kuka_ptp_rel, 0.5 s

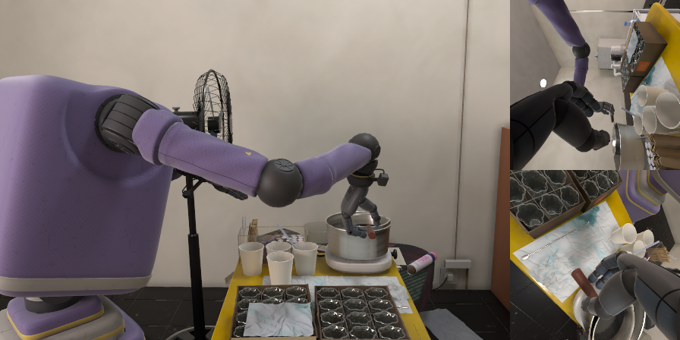R joints 68 52 -41 74 -107 91 45, 629 -460 155, 57 -19 -80, -60 57 -56, 26, tips 17 19 105, 26 61 107, 7 61 107. L joints 57 13 -69 110 32 -32 -33, 479 -152 210, 61 -53 -58, 33 84 -42, 36, tips 17 -14 105, 26 -66 106, 7 -66 106. Torso joints 144. Camera -268 -1142 535, 61 76 -20, 77 -63 -4

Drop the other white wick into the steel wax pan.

R: PTP_REL {A1 0.16, A2 7.16, A3 3.89, A4 20.39, A5 6.75, A6 8.16, A7 14.53}
R: GRIP(41.6)
R: SET_thumb({thumb_x -0.3, thumb_y -7.4, thumb_z 0.0})
R: SET_index({index_x 0.0, index_y 7.5, index_z 0.1})
R: SET_middle({middle_x 0.0, middle_y 7.5, middle_z 0.1})
L: PTP_REL {A1 0.03, A2 0.00, A3 -0.02, A4 -0.06, A5 0.05, A6 0.05, A7 -0.01}
